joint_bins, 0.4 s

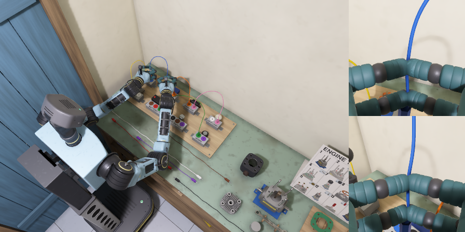R joints 40 6 -32 82 37 -35 80, 685 31 216, 76 62 -21, 63 -78 -1, 0, tips 19 -3 108, 19 7 109, -19 5 110, -19 -4 110. L joints 30 5 -28 95 -34 -61 139, 683 156 216, 95 23 -22, 25 -97 5, 0, tips 19 5 108, 19 -5 108, -19 -5 108, -19 5 108. Torso joints 698. Base. Camera -46 -660 1408, 39 35 -85, 63 -78 -3

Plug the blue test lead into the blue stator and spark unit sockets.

171 124 75 41 249 184 48 0 128 128 128 128 128 128 128 128 128 128 128 128 138 124 128 74 90 147 166 0 128 128 128 128 128 128 128 128 128 128 128 128 128 128 128 128
